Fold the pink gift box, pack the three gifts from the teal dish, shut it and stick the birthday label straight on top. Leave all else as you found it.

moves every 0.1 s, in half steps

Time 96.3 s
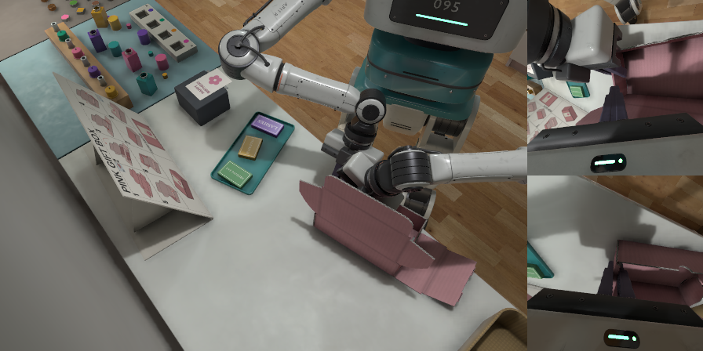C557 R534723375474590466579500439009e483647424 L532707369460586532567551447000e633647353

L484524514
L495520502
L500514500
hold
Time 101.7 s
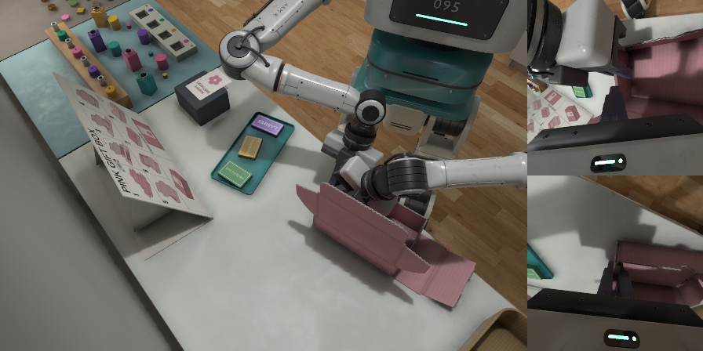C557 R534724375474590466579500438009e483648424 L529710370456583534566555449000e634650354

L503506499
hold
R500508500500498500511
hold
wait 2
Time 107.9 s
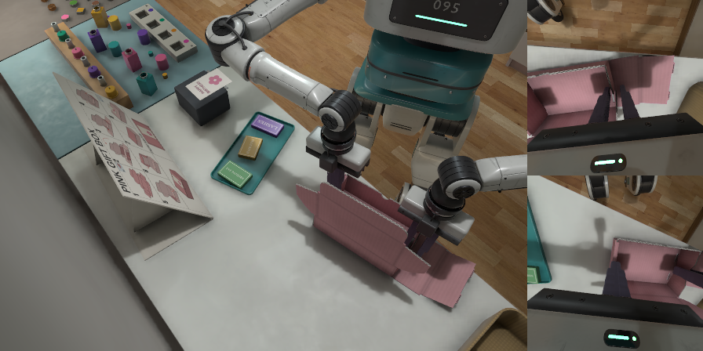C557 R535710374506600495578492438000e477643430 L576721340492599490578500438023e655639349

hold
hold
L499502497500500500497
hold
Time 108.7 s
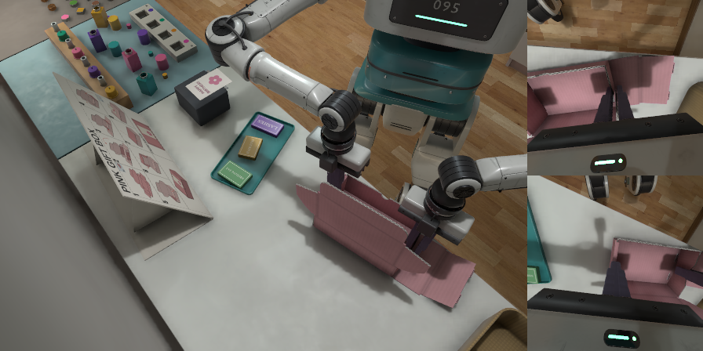C557 R535710374506600495578492438000e477643430 L576721340491599489578500438011e655639349

L499500497500500500497
L499500497
L499500497500500500497
hold
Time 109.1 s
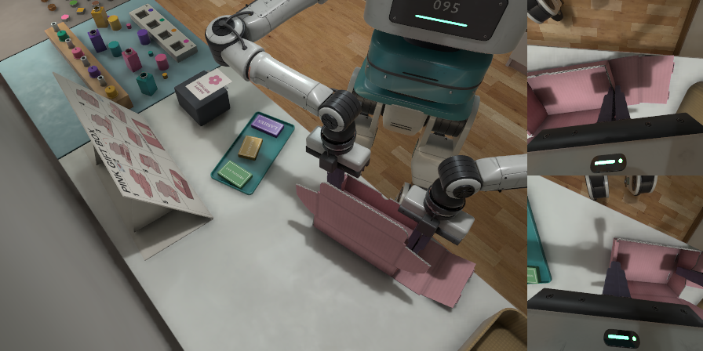C557 R535710374506600495578492438000e477643430 L576721340491599489578500438003e655639349

hold
hold
hold
L501502498502500501507
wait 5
R499522502510502512500 L501510498
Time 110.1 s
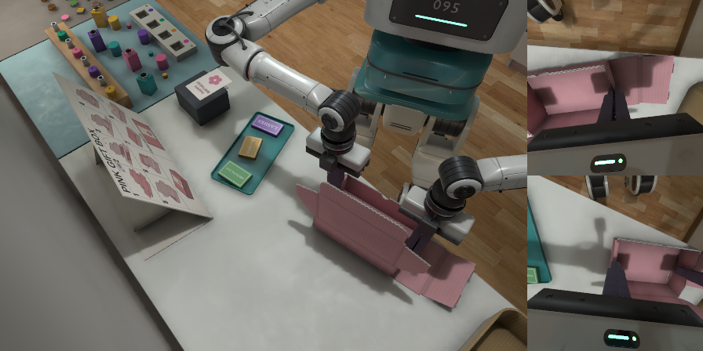C557 R535710374505600495578493438000e477643430 L576721340491599489579500438003e655639349

R499526502520502522500 L501516498
R499532502522500523500 L501522498
R499538502517500519500 L499526497500502500507
R499546502 L498526499500502500507
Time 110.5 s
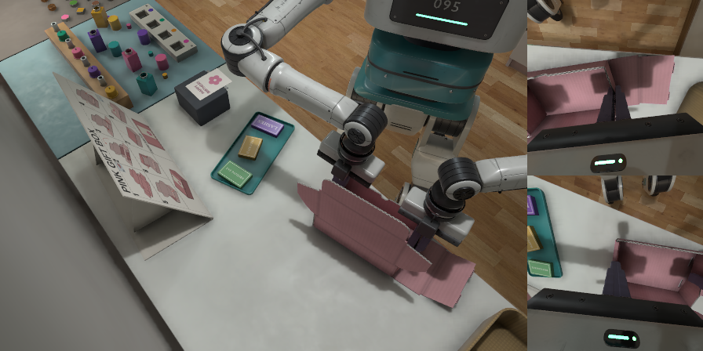C557 R535711374489599507578513438000e486641419 L576722339491599489578500438004e655639349

R499554502 L500526500
R499552502498500495500
R499546502493500489500 L502520501
R499532502486500480500 L502516501
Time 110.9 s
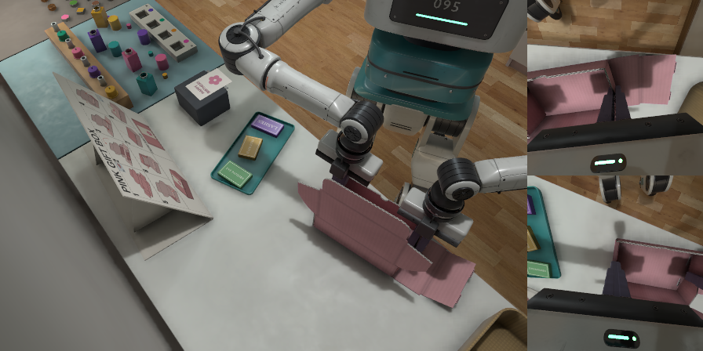C557 R535711374494600504578507438000e485641420 L576723339491599488578500438004e655640349

R500518500480500474500 L501514503
R500516500486500480500 L501512503503500499500
hold
hold
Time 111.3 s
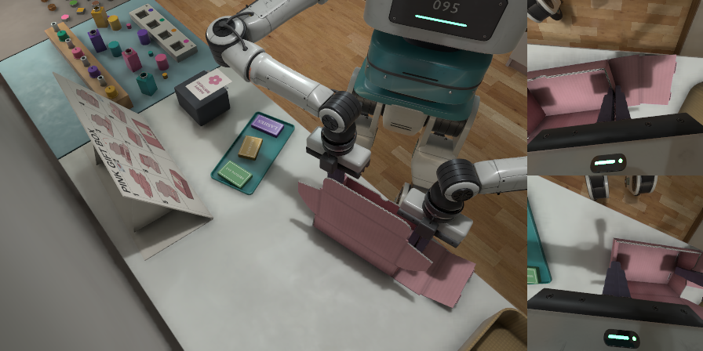C557 R535711374506600495578493438000e478643429 L576723339491599489579500438003e655640349

L505514504503502499490
L505518504503502499516
hold
hold
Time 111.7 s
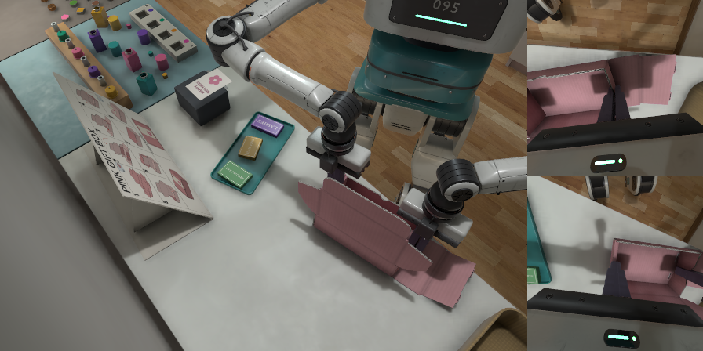C557 R535711374506600495578493438000e478643429 L576723339491599489578500438003e655640349

hold
hold
hold
L497496501
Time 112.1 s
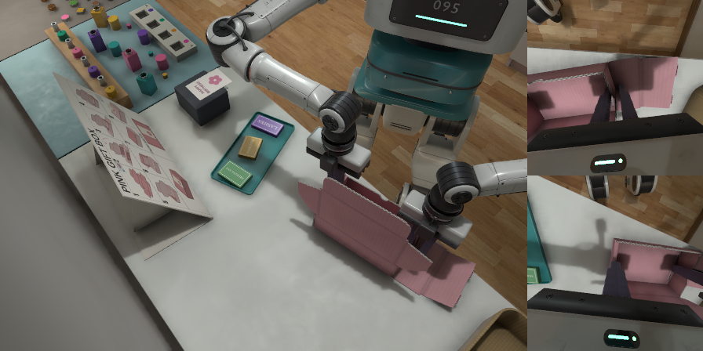C557 R535711374505600495578493438000e478643429 L576725340492599490578500438019e655641349

R500516500500500500500 L498480499
L499460497
L499442497
L505434491501500498494
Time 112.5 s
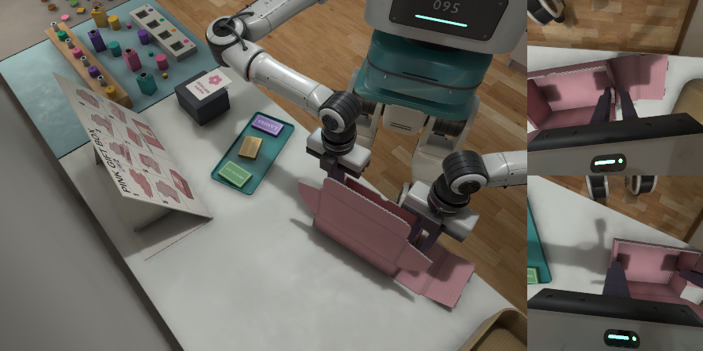C557 R535711374506600495578493438000e477643429 L576715339491599490578500437019e656637349

L526450475507500492500
L550472456515500488488
L567492444515500488500
L577508439512500491495
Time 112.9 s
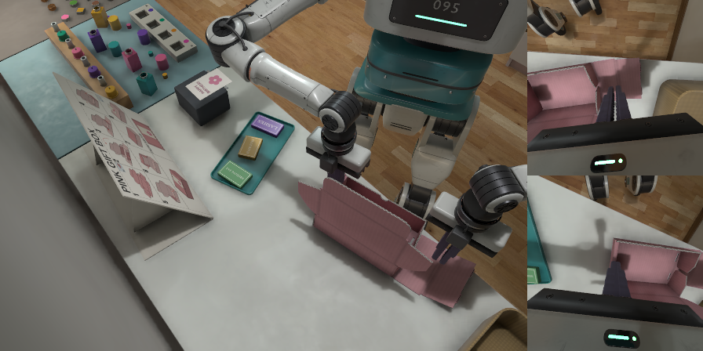C557 R535711374506600495578493438000e477643429 L589709330499600499578500437000e660633349

L579520439
L577528441
L562534452
L543534464
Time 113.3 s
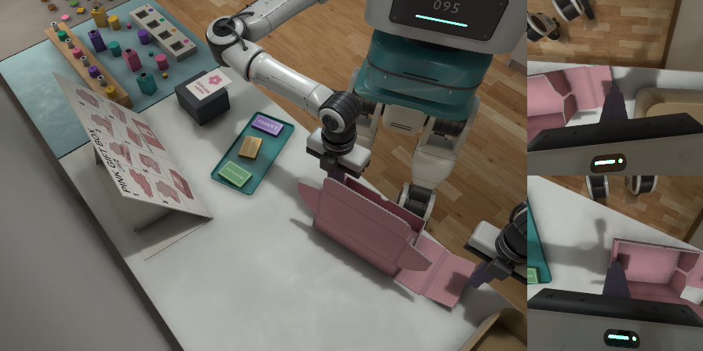C557 R535711374506600495578493438000e477643430 L604715319499600501578501437000e670635351

L523524478499500497500
L507508492
hold
hold
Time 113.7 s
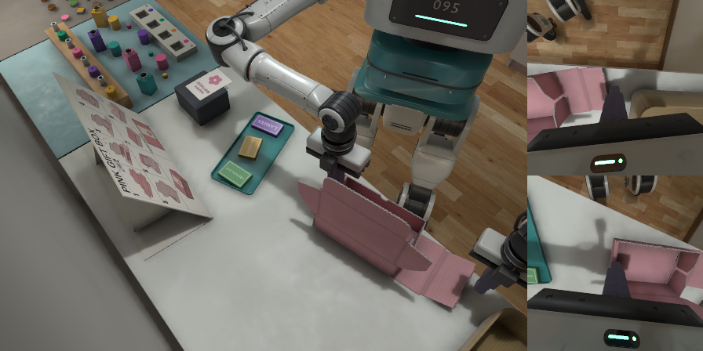C557 R535711374506600495578493438000e477643430 L606717317500600500578500437000e671636351

L497518501
L495534502
L494538504
L492532505e490504498
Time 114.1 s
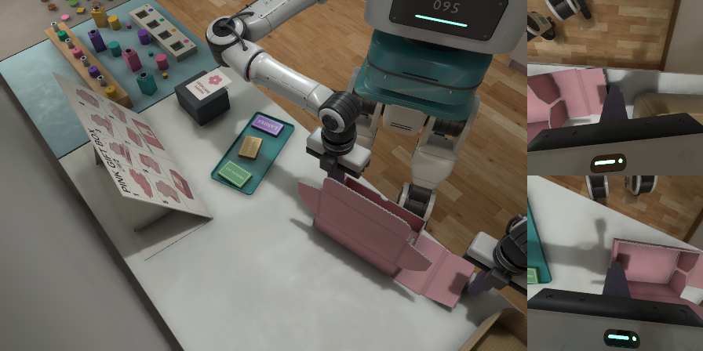C557 R535711374506600495578493438000e477643430 L605723318500600500578500437000e670638351

L489514507502498501500e494500500
L487494508503498503500
L488480509504500506500
L488468510504500506500
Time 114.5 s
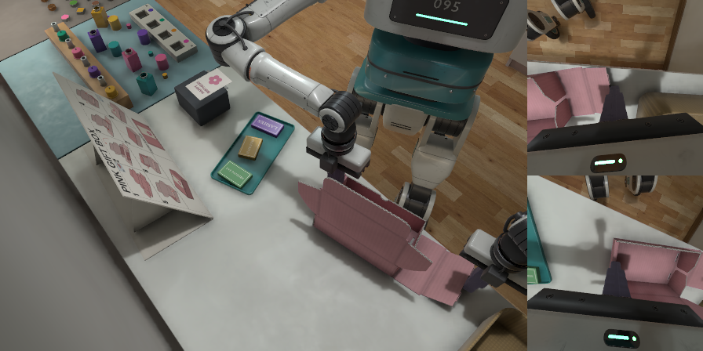C557 R535711374506600495578493438000e478642430 L603721320497600502578504438000e670638351

L482462515502500505500
L477460517501500504510
L476462519501500504509
L474464520500500506531
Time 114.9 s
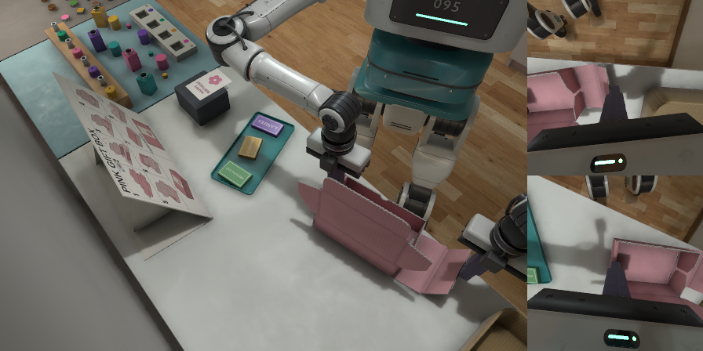C557 R535711374506600495578493438000e478642430 L598712324494600502578506438000e670635351

L471466521497500508500
L468470524495500509540
L465476526495500513540
L464482529496498518540
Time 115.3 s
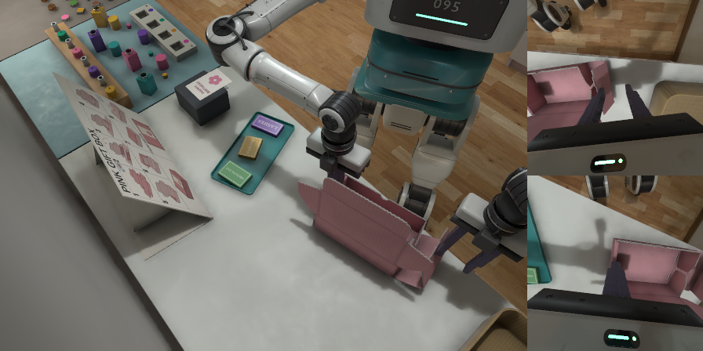C557 R535711374506600495578493438000e478642430 L591705329485599498578510438049e672633351

L464494529496498522500
L462506529495498526500
L464516529497496526500
L464522529499496525500
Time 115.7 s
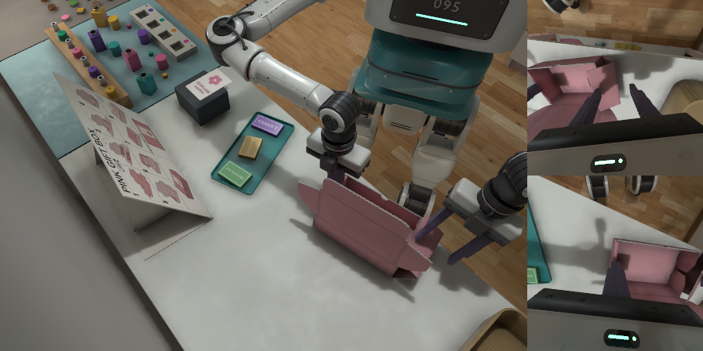C557 R535711374506600495578493438000e478642430 L583707336467594493577523440068e678636353

L465526528500496523500
L467528526500496523495e514522509
L472524524498496516500
L477522522492498505479
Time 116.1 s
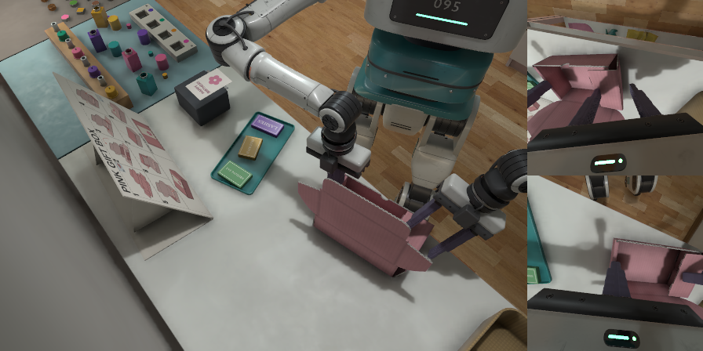C557 R535711374506600495578493438000e478642430 L576712342453588489574532442068e681640355

L481524517482500491500
L488526510473498480468
L495526502475498476500
L501524496480500478500
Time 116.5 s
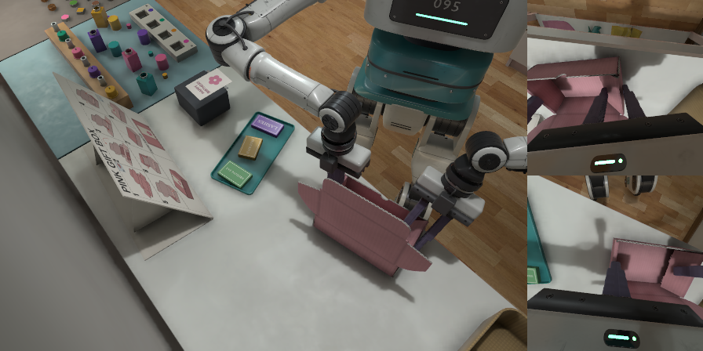C557 R535711374506600495578493438000e478642430 L573717344466590474578511438035e671643352

L505516493488500485500
hold
hold
L501510498499500497500
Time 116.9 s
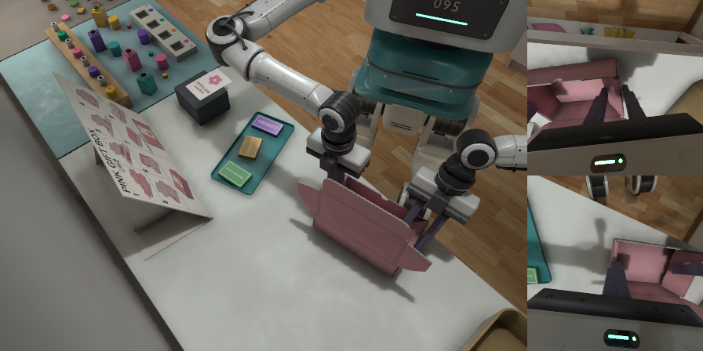C557 R535711374506600495578493438000e478642430 L574718343470591470578506438036e667643351

L501520498498500495497
L498526499496500494500
L498528499496500494484
L501520496
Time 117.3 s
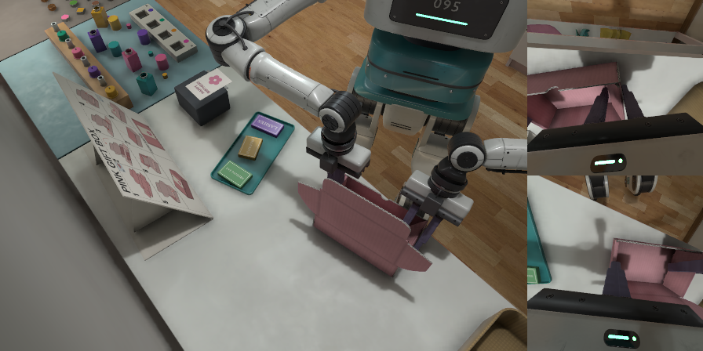C557 R536711374506600495578492438000e478642430 L574722343474591467578501438025e664645351

L509512493499500497476
L508510495
L503510497500502500493
L503510497501500498494
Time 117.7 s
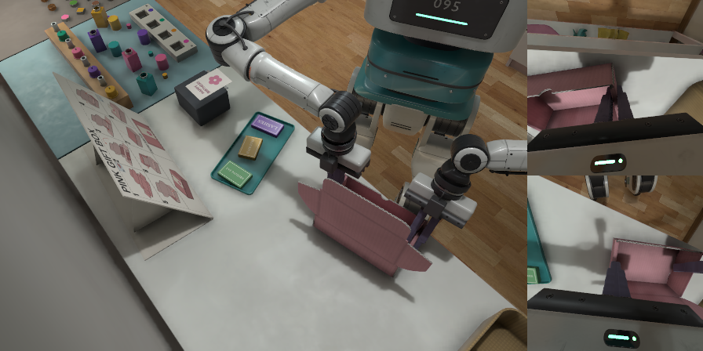C557 R536711374506600495578492438000e478642430 L575723342473590467578500438009e665645351

L503508499503500499495
L500508500501500498495
L500508500
hold
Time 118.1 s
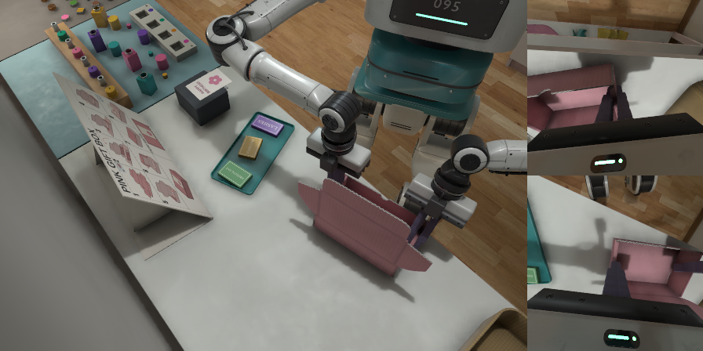C557 R536711374506600495578492438000e478642430 L575723342474591467578500438008e665645351

hold
hold
hold
hold
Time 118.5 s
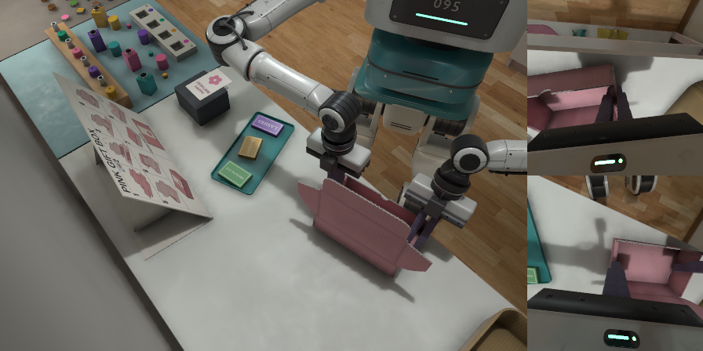C557 R536711374506600495578492438000e478642430 L575723342474591466578500438008e665645351

hold
R503502499
R507490492499500497500
R528482470495500492500
